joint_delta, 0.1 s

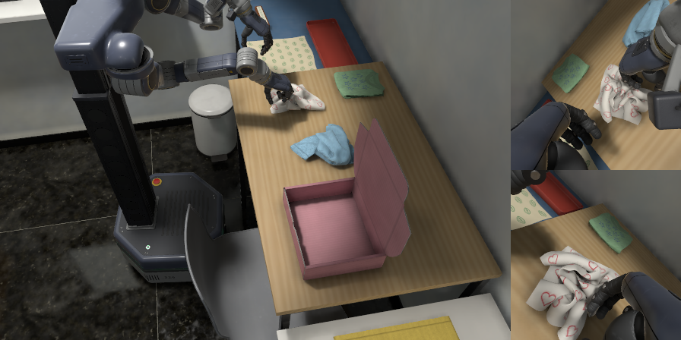R joints -78 52 76 98 -35 -73 -29, 492 15 920, 0 0 -100, 94 33 0, 31, tips 15 24 125, 24 70 126, 6 70 125, -10 40 66, -21 39 60. L joints 38 54 -53 120 45 -116 36, 416 157 1033, -17 3 -99, -97 18 17, 47, tips 15 -16 124, 21 -78 125, 4 -78 125, -13 -78 121, -28 -80 109. Torso joints 602. Base. Camera 390 -1181 1996, 1 63 -78, 100 -3 -1

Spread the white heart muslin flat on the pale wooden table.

R492481512495518520504500i500500500m500500500r500500500l500500500 L500500500500500500500501t500500500i500500500m500500500r500500500l500500500 B500500500
